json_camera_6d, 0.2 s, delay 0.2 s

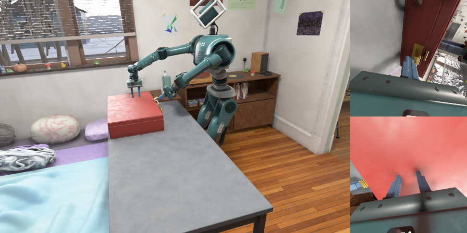R -305 -163 1750, 5 91 41, -96 16 -24, 39. L -134 -144 1831, -84 53 14, -53 -75 -39, 0. Base. Camera 666, -5 -91 -40
{"right": {"position": [-0.305, -0.163, 1.750], "rotation": [0.286, 0.381, -0.880, -0.957, 0.158, -0.242], "gripper": 0.039}, "left": {"position": [-0.134, -0.144, 1.831], "rotation": [0.103, 0.403, -0.909, -0.534, -0.749, -0.392], "gripper": 0.000}, "base": [0.000, 0.000, 0.000]}

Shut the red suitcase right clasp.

{"right": {"position": [-0.305, -0.156, 1.754], "rotation": [0.286, 0.384, -0.878, -0.957, 0.165, -0.240], "gripper": 0.040}, "left": {"position": [-0.150, -0.158, 1.820], "rotation": [0.104, 0.403, -0.909, -0.533, -0.749, -0.393], "gripper": 0.000}, "base": [0.000, 0.000, 0.000]}
